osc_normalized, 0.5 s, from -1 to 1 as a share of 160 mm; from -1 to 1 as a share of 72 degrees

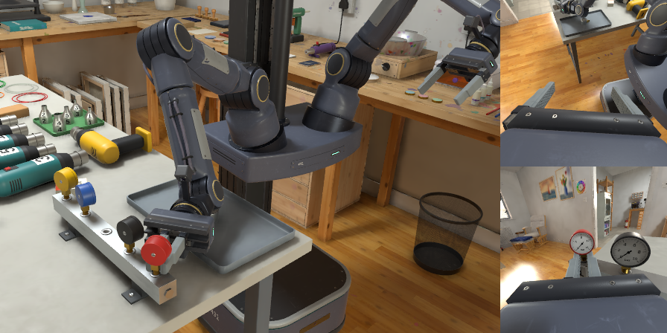R 494 -686 69, 65 -76 0, -76 -65 0, 12. L 463 64 215, -14 -74 -66, -96 27 -11, 110. Camera 1061 -972 545, -70 56 -44, 61 79 5

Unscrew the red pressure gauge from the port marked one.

[-0.011, -0.004, -0.007, -0.001, 0.002, 0.148, 0.49, 0.000, 0.000, 0.000, 0.000, 0.000, 0.000, -1.00]
